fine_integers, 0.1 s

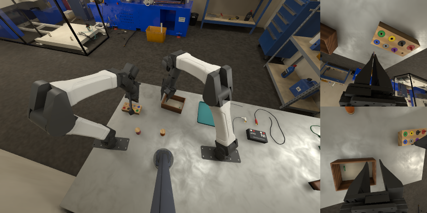R 317 23 104, -25 28 -93, 8 96 27, 31. L 306 190 78, 39 -11 -91, -1 99 -13, 4. Camera -89 7 633, 55 6 -83, 10 -100 0
31708,2299,10397,-679,-28531,-4122,3072,30559,18970,7815,-536,27397,-1742,372

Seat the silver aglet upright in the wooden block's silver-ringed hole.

31648,756,10154,3741,-29372,-3586,3072,30325,20866,6870,1230,28092,-807,0
